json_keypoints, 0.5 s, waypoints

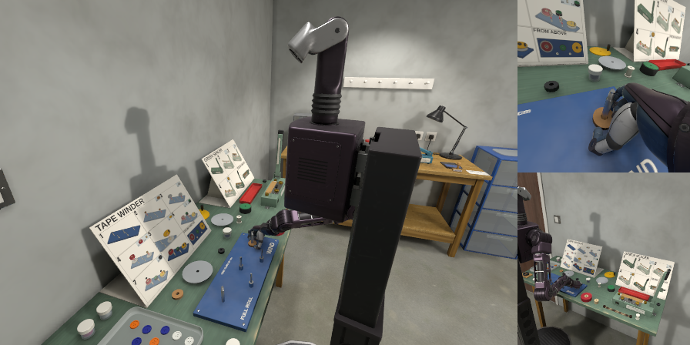R 324 -139 14, 27 40 -88, 82 -57 0, 25, tips 14 14 91, 13 64 91, 5 38 55, -9 35 49, -19 34 44. Base. Camera -87 598 686, 43 -82 -38, -89 -46 1
{"arm": {"points": [291.7, -186.8, 119.1, 306.0, -126.3, 14.1, 342.6, -151.7, 13.9], "thumb": [13.6, 13.6, 90.7], "index": [13.4, 63.9, 91.3], "middle": [5.1, 37.6, 55.1], "ring": [-8.6, 35.4, 49.3], "little": [-18.5, 34.3, 44.2]}, "base": [0.0, 0.0, 0.000]}

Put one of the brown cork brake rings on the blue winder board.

{"arm": {"points": [293.1, -188.0, 128.9, 302.7, -124.7, 24.0, 346.6, -153.6, 23.8], "thumb": [12.8, 10.0, 90.6], "index": [13.1, 68.7, 90.7], "middle": [5.1, 36.6, 62.1], "ring": [-8.6, 33.3, 55.2], "little": [-17.9, 32.9, 49.2]}, "base": [0.0, -0.1, 0.000]}
